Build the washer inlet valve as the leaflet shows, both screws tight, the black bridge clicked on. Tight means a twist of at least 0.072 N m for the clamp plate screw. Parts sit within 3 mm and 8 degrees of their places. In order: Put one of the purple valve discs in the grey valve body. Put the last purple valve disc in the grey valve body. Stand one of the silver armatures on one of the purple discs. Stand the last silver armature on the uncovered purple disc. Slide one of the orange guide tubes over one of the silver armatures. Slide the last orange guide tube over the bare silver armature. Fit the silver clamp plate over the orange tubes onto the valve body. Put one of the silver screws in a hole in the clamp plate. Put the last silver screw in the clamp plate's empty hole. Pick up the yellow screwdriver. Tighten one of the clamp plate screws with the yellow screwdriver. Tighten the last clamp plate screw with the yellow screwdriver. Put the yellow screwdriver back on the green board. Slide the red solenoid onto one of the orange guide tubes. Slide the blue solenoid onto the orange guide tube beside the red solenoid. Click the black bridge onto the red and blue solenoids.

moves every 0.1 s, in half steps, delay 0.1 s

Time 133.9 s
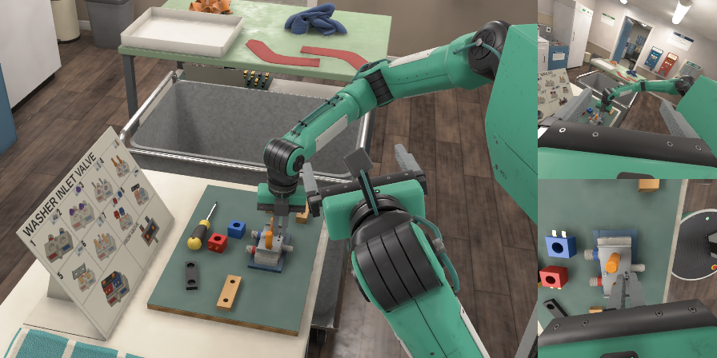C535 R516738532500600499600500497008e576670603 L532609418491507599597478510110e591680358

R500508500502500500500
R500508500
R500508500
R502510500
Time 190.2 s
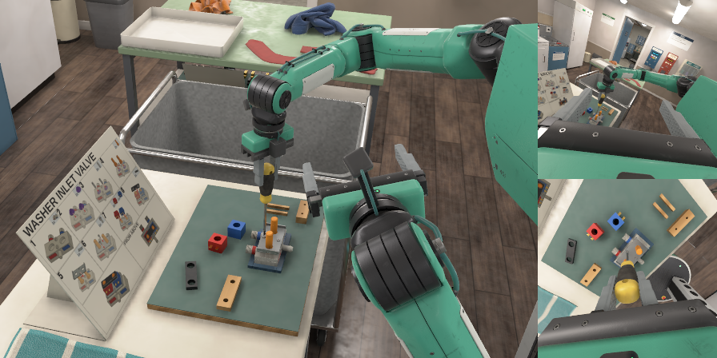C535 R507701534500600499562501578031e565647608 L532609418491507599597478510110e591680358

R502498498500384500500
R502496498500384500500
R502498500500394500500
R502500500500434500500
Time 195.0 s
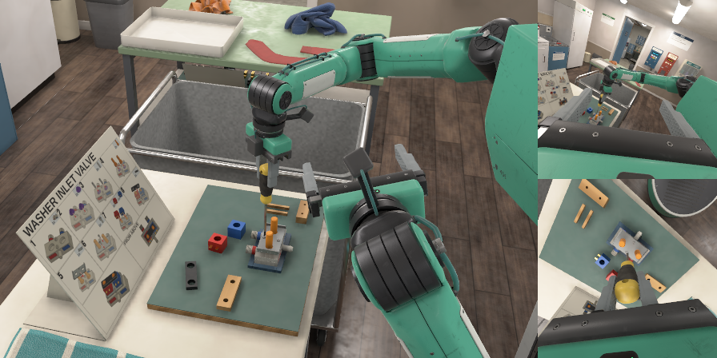C535 R507701534500600499575500434031e567652607 L532609418491507599597478510110e591680358

R504498500500386500500
R502496500500384500500
R502498498500384500500
R502498498500386500500
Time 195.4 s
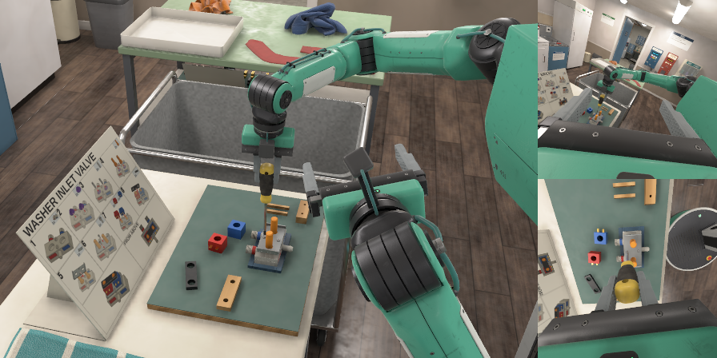C535 R507701534500600499599500514031e566650608 L532609418491507599597478510110e591680358

R502498498500386502500
R502496500500386502500
R502496500500384500500
R502496498500384500500
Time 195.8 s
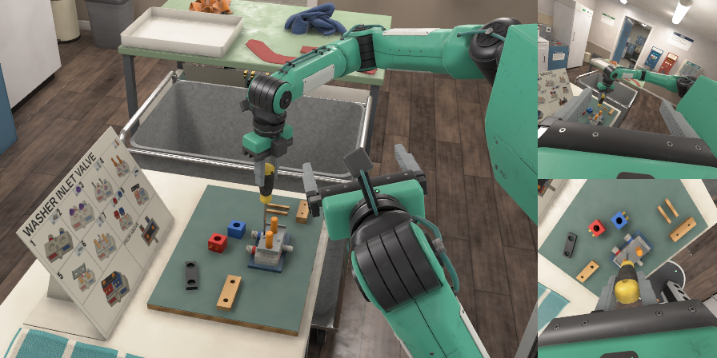C535 R507701534500600499553501585031e565647608 L532609418491507599597478510110e591680358

R502498498500386500500
R502498498500386502500
R502498500500392500500
R504500500500432500500
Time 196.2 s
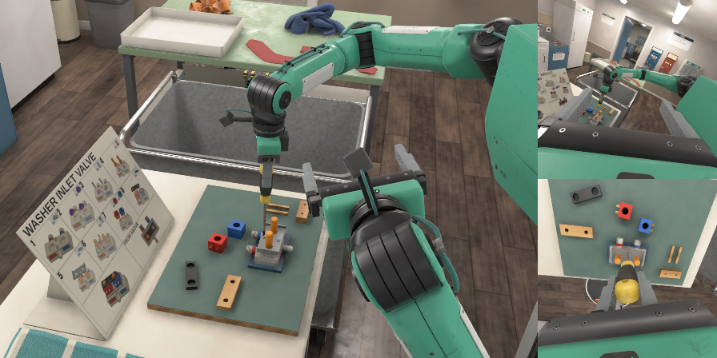C535 R507701534500600499481501598031e565646608 L532609418491507599597478510110e591680358

R504504500
R504506500500506500500
R502504500500526500500
R502502498500560500500e496504496
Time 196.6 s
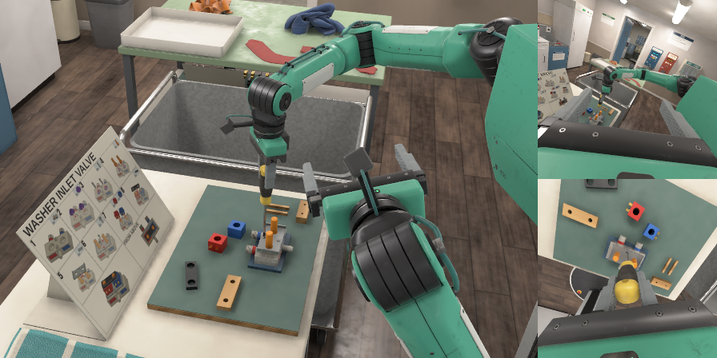C535 R507702534500600499470501596031e565646609 L532609418491507599597478510110e591680358

R502500498500594500500
R504500498500610500500
R504500500500612500500
R504500500500612500500
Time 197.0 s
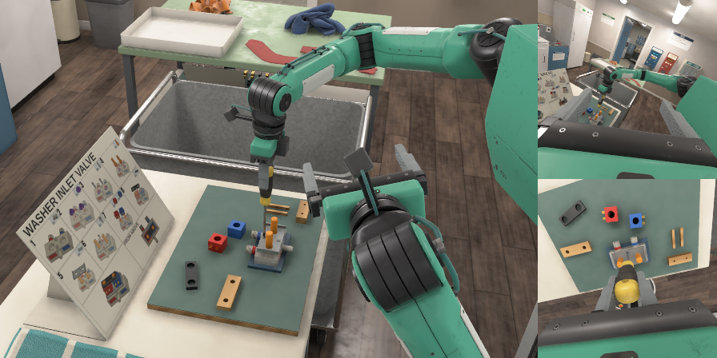C535 R507702534500600499545501589031e565648608 L532609418491507599597478510110e591680358

R504500500500614498500
R504500498500614498500
R504500498500612500500
R504500498500612500500
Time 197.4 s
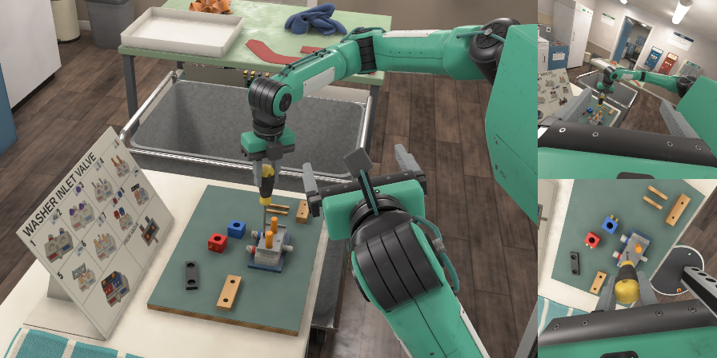C535 R507702534499600499597501525031e566650608 L532609418491507599597478510110e591680358

R504500500500612498500
R502500498498612498500
R504500498500614500500
R504500498500614500500e500512494
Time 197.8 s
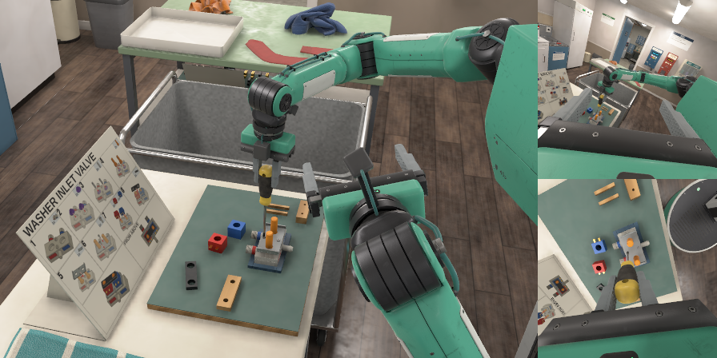C535 R507702534499600500582500443031e567654607 L532609418491507599597478510110e591680358

R504500498498612500500
R502500498498612498500
R502500498500612498500
R504500498500612500500
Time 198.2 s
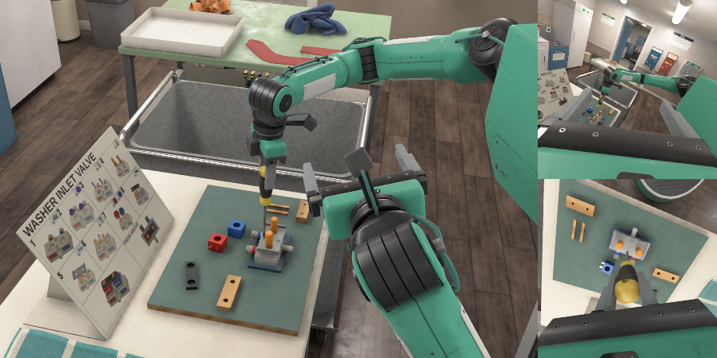C535 R507702534500600500512500401031e567657605 L532609418491507599597478510110e591680358

R504502498500612500500
R504502500498614500500
R504502500498614500500
R502502498500612500500
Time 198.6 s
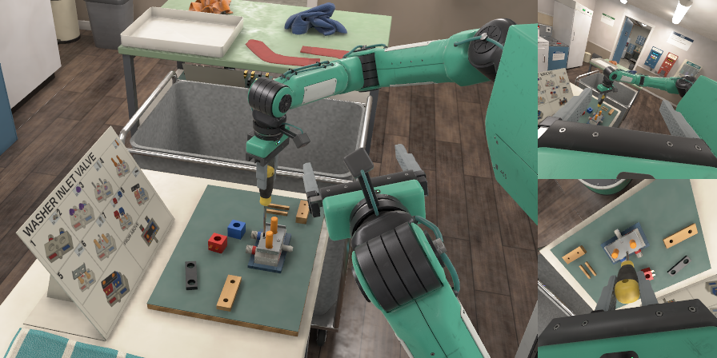C535 R507702534499600500433499426031e569662604 L532609418491507599597478510110e591680358

R502502498500604498500
R502502500498566500500
R504502500500524500500
hold
